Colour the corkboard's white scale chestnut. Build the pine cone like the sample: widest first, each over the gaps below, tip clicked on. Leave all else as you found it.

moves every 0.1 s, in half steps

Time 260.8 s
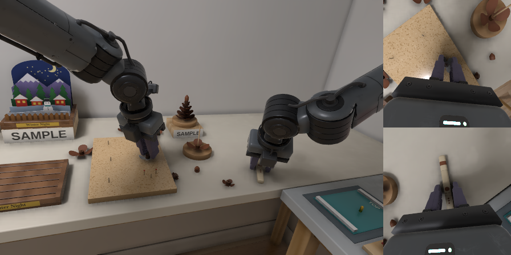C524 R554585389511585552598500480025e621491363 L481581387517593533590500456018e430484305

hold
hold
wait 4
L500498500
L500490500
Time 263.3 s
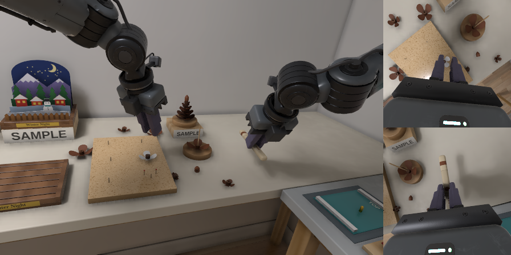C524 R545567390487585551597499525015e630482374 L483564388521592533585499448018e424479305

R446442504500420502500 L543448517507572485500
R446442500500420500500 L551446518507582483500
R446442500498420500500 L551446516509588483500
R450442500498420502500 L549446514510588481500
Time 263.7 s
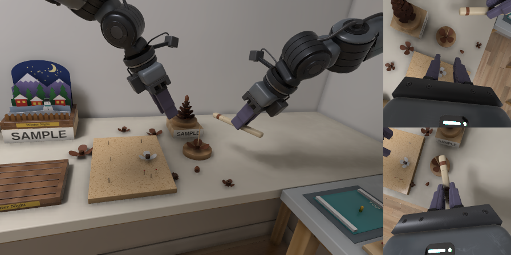C524 R533555390460585535565499576015e638472380 L493552391548586517541496409033e423474317

R458448497498428500500 L545448512507582483500
R464456495498438500500 L539454511507574485500
R474468498498456500500 L527466508505554488500e522460578
R484480499498472500500 L516480503503534492500e511462557
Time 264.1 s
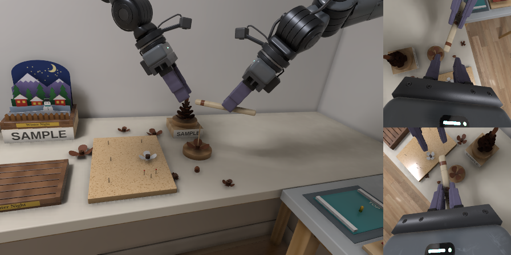C524 R525545389448585513525500597015e636465388 L501542394560580493488500401033e428467336

R492492499500486500500 L506492500500516498500e506478529
L502498498
hold
hold
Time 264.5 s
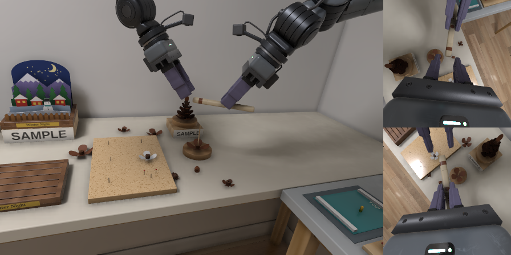C524 R524544389448585510519500598015e635464389 L502541393560579488481500402033e428464339

hold
L508502499
L516504495502500502500e502496506
L527506492502500504500e501492510
L531506492502500504500e507498509
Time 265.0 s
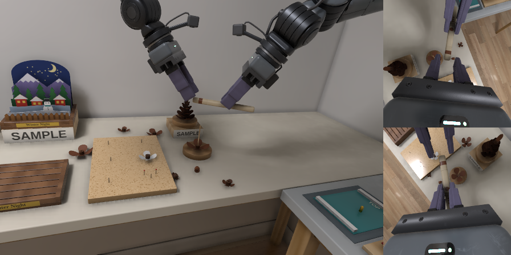C524 R524544389448585510519500598015e635464389 L505542392559580489481500402033e429463340

L529508494e510506505
L520508496500500502500
L508504499
L502500500
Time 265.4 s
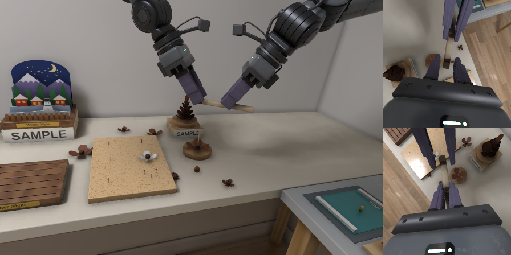C524 R524544389448585510519500598015e635464389 L510544392558581489481500402033e430464341

hold
L500500500500500500466
hold
hold
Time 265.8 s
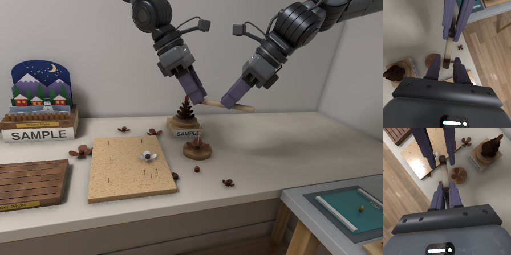C524 R524544389448585510519500598015e635464389 L510544392558581489481500402025e430464341

hold
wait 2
R502500500 L498500500
R506500498 L492500501
R512500497 L486500503
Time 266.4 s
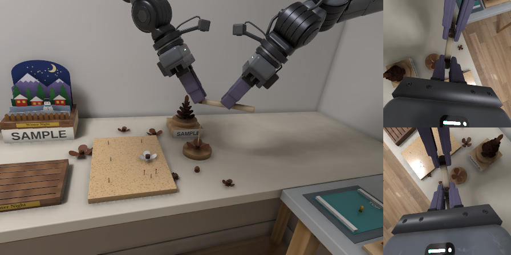C524 R524544389447584510519500598015e635464389 L510543392558581489481500402016e430464341

R518502497 L480500504
R529504494 L469502506
R541506493 L459502507
R529500494 L473498506
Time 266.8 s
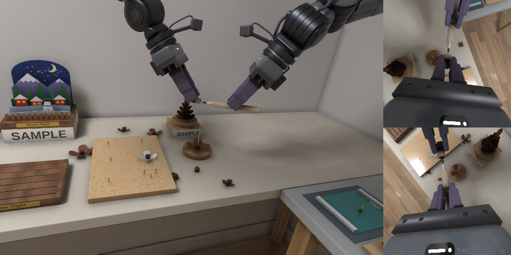C524 R529544388448585510519500598015e639463388 L505543392558581489481500402016e429463341

R524502496 L475498506
R516500495 L482500503
R508500499
hold
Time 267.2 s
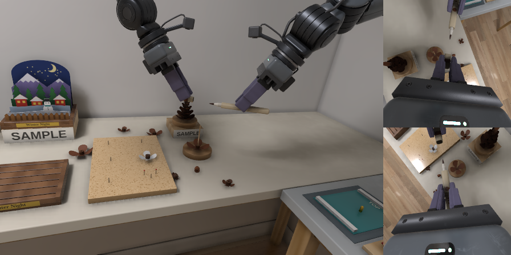C524 R533544388448585510519500598015e643461386 L501543393558581489481500402016e427462340

R500500500
hold
R496502498496506502500 L494502498
R490502499492514503500 L484506495500496500500
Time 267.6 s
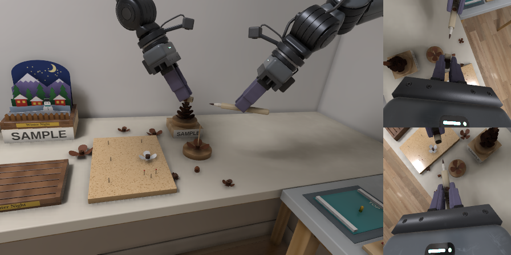C524 R532544387447584510522502597015e643461386 L501544393558581489481500402016e427462340

R478504496483530509500 L469516489500492498500
R466508495471550514500 L449526482500486498500
R458512493461564517500 L432534474500482498500
R450512492456574521500 L420540469500480498500
